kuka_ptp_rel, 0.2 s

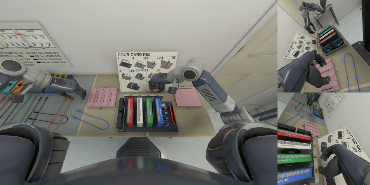R joints 53 57 -73 117 68 -81 -4, 412 -100 191, 0 0 -100, 55 84 0, 24, tips 15 27 124, 23 66 125, 7 66 125, -10 41 66, -22 39 59. L joints 92 93 -93 100 128 -76 -77, 351 333 208, 0 0 -100, -18 98 0, 39, tips 15 -20 124, 23 -73 125, 7 -74 125, -10 -40 66, -21 -39 59. Torso joints 618. Base. Head 0 57. Camera 102 1 645, 54 0 -84, 0 -100 0

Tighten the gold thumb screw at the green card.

R: PTP_REL {A1 -1.79, A2 1.21, A3 1.17, A4 -3.20, A5 5.63, A6 -0.56, A7 -8.58}
R: GRIP(23.8)
L: GRIP(38.6)
